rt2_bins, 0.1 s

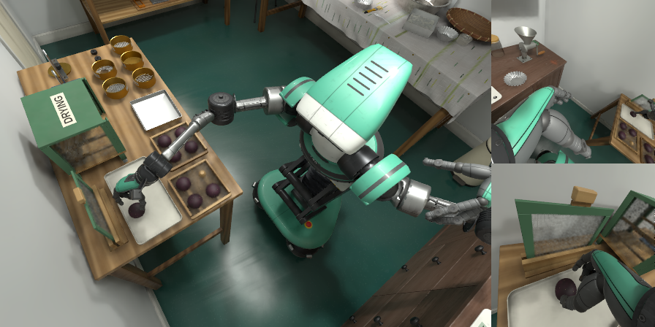R 811 -206 63, 22 23 -95, 70 -71 0, 36, tips 15 11 125, 15 82 125, 7 43 74, -10 40 66, -22 39 59. L 244 286 432, 45 -63 -63, -65 -72 24, 96, tips 15 12 123, 21 -106 124, 4 -106 125, -13 -107 122, -28 -104 102. Base. Camera 726 228 891, -34 -38 -86, -82 57 8

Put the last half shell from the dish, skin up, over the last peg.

0 128 128 121 128 128 128 151 128 127 128 128 129 128 128 128 128 128 128 128 128 128 128 128 128 128 128 128 128 0 128 128 128 128 128 128 128 128 128 128 128 128 128 128 128 128 128 128
